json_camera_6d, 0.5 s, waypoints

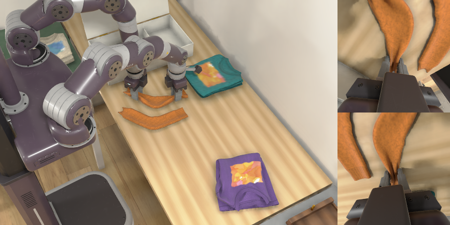R 31 -71 1728, 0 63 77, -41 -71 58, 24. L -131 -76 1732, 0 63 78, -49 68 -55, 24. Base. Camera 1313, 0 -63 -78
{"right": {"position": [0.031, -0.071, 1.728], "rotation": [-0.913, 0.314, -0.259, -0.407, -0.708, 0.577], "gripper": 0.024}, "left": {"position": [-0.131, -0.076, 1.732], "rotation": [0.871, 0.381, -0.310, -0.491, 0.677, -0.548], "gripper": 0.024}, "base": [0.000, 0.000, 0.000]}

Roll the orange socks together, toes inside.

{"right": {"position": [0.031, -0.072, 1.729], "rotation": [-0.913, 0.314, -0.260, -0.407, -0.707, 0.578], "gripper": 0.014}, "left": {"position": [-0.132, -0.076, 1.732], "rotation": [0.871, 0.381, -0.310, -0.491, 0.677, -0.548], "gripper": 0.014}, "base": [0.000, 0.000, 0.000]}
